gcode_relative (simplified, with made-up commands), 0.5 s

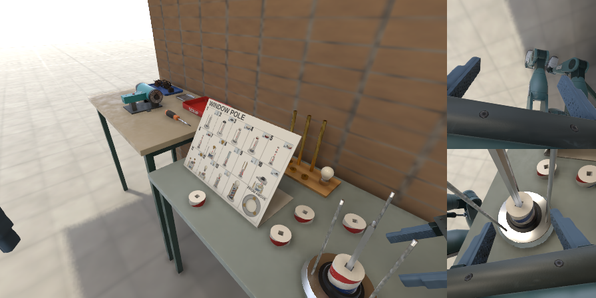R 299 -374 162, 35 66 -66, 88 -48 -1, 78. L 330 309 291, -1 0 -100, 0 -100 0, 110. Base. Head -8 32. Camera 118 -12 544, 84 -12 -53, -14 -99 0

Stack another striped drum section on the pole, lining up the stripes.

T1 G91 G1 X47.9 Y-23.8 Z110.4 A-6.2 B8.3 C-15.5 S78.1
